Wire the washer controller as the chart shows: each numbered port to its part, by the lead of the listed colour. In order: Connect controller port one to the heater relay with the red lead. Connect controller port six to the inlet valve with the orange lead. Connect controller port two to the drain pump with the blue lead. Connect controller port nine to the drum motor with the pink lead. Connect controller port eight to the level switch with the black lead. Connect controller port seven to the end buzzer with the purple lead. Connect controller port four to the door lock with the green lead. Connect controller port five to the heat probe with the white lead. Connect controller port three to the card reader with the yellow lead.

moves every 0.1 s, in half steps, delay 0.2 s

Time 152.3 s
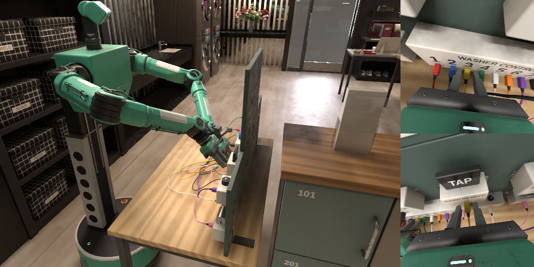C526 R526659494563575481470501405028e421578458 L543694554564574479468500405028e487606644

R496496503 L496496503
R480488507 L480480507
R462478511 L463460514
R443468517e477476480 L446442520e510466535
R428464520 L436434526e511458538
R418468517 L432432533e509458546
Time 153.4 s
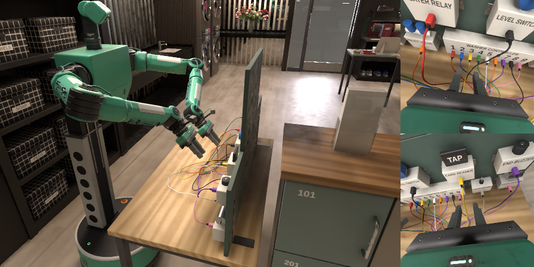C526 R497649499563575481470501405028e405571446 L518670566564574478468500405028e490591663

R440488506 L451452532e498474529
R459492505 L465468522
R480496503 L484484512
hold
R499498502 L499500502
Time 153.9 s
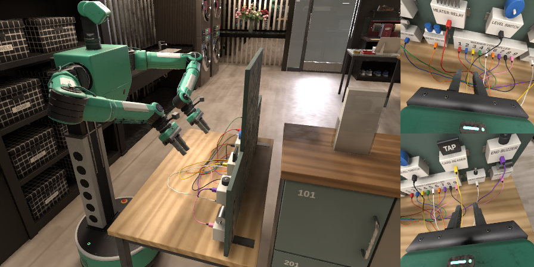C526 R483646500563575481470501405028e397570442 L507658573564574479468500405028e489585671

hold
hold
hold
L496498503
R496498503 L496498500
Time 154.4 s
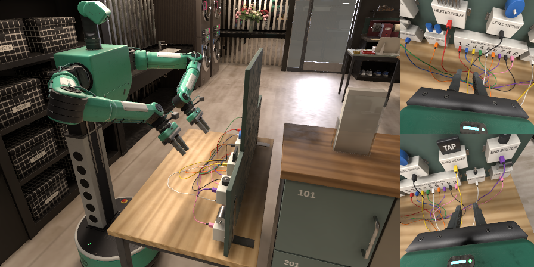C526 R483646500563575480470501405028e397570442 L507659573564574479468500405028e489585671

L497498501
hold
R499498502
hold
hold
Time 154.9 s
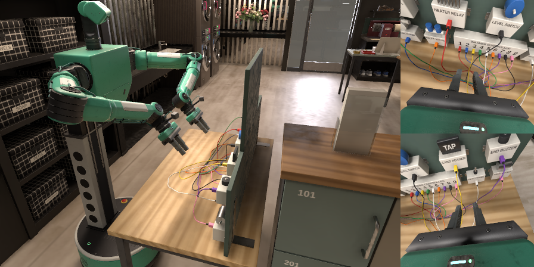C526 R483646500563575480470501405028e397570442 L507659573564574479468500405028e489585671

hold
hold
hold
hold
hold
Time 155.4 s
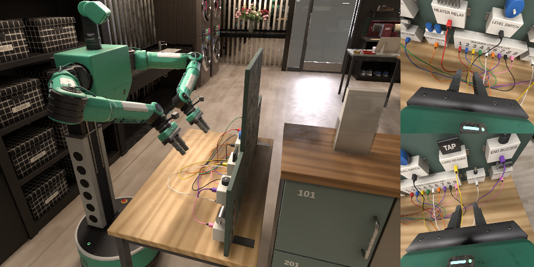C526 R483646500563575480470501405028e397570442 L507659573564574479468500405028e489585671

done
